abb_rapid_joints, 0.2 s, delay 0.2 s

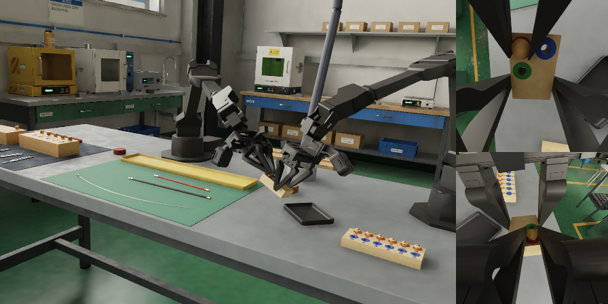R joints 51 39 64 38 31 115, 435 99 954, 22 78 -59, 97 -9 24, 13. L joints 38 16 96 13 46 116, 433 138 922, 20 -37 -91, -97 4 -23, 44. Camera 1227 511 1201, -81 -54 -23, -57 82 6
T_ROB_R: MoveAbsJ [51.2,39.2,64.0,38.1,31.2,114.6], vmax, fine, tool0;
T_ROB_R: g_MoveTo 13.1;
T_ROB_L: MoveAbsJ [37.8,16.2,95.7,13.4,45.8,115.5], vmax, fine, tool0;
T_ROB_L: g_MoveTo 43.9;

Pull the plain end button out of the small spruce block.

T_ROB_R: MoveAbsJ [51.6,38.5,65.0,38.0,29.6,114.9], vmax, fine, tool0;
T_ROB_R: g_MoveTo 3.1;
T_ROB_L: MoveAbsJ [38.1,16.1,96.1,13.3,45.4,118.7], vmax, fine, tool0;
T_ROB_L: g_MoveTo 33.9;
